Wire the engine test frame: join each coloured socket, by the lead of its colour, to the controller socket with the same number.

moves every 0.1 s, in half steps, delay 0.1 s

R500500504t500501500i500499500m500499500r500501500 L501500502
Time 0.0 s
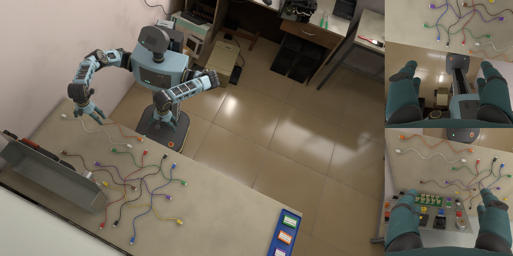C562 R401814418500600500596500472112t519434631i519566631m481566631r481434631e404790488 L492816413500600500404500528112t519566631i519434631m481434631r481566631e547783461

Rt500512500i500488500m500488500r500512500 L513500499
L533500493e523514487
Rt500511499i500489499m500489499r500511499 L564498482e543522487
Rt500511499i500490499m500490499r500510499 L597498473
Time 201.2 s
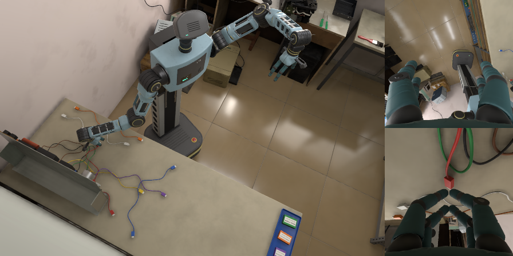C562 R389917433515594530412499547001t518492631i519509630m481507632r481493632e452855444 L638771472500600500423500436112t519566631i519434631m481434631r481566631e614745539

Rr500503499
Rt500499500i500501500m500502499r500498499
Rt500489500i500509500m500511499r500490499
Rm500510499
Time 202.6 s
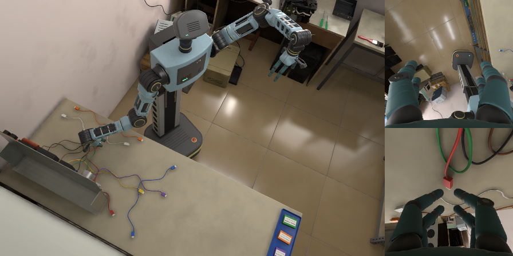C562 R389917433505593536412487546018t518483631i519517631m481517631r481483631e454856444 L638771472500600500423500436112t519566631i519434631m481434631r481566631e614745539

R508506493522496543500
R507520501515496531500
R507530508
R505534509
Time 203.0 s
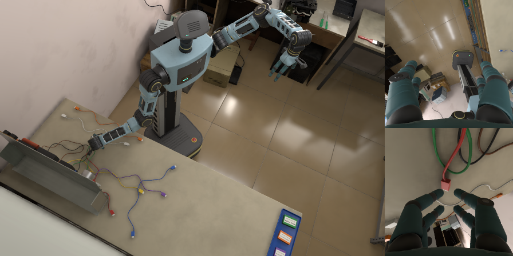C562 R390919432484587546417463541018t518483631i519517631m481517631r481483631e462859446 L638771472500600500423500436112t519566631i519434631m481434631r481566631e614745539

R501530506501500502500
R500524504
R499520503
R501512502499500498500
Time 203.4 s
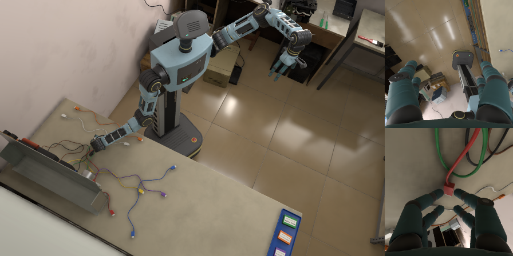C562 R390924433483586547417461541018t518483631i519517631m481517631r481483631e463859446 L638771472500600500423500436112t519566631i519434631m481434631r481566631e614745539

R498506501495500496500
R497504502492500486500
R493504504487500477500t500504501m500495500r500506500
R491506505485500469500
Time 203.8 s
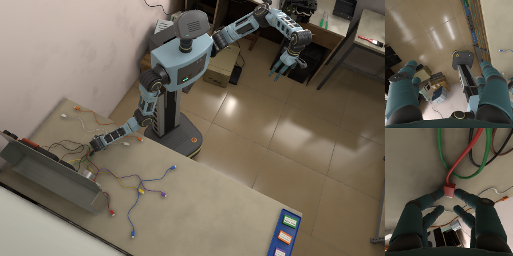C562 R390925433486588545416465542017t518485631i519518631m481517631r481483631e462859446 L638771472500600500423500436112t519566631i519434631m481434631r481566631e614745539

R492506507483500466500t501499500m500495500r500506500
R491508508482500464500m500495500r500506500
R491508505482500464500m500495500r500506500
R495506503483500470500t500497501m500495500r500506500
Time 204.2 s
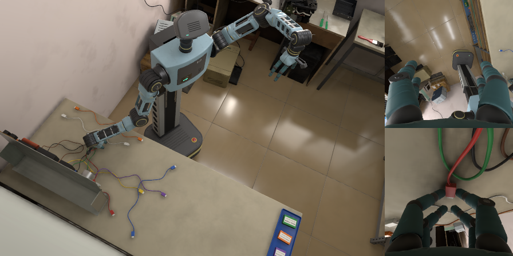C562 R389925433503593536411486544016t519487630i519519632m481510631r481491631e455857445 L638771472500600500423500436112t519566631i519434631m481434631r481566631e614745539

R497506502488500479500m500495500
R498504501493500488500t500505498i500486495m500489494r500512494
Rt500521489i500464480m500468477r500532476
Rt500533477i500451460m500456456r500544454
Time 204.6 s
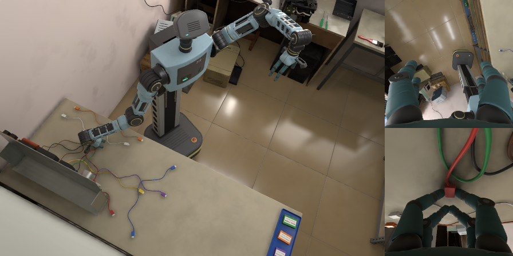C562 R389926434514594530411499545014t518487630i519517631m481506631r481495631e449855444 L638771472500600500423500436112t519566631i519434631m481434631r481566631e614745539

R500502500t500535474i500450454m500455450r500545448
R501500502
Rt500532477
hold
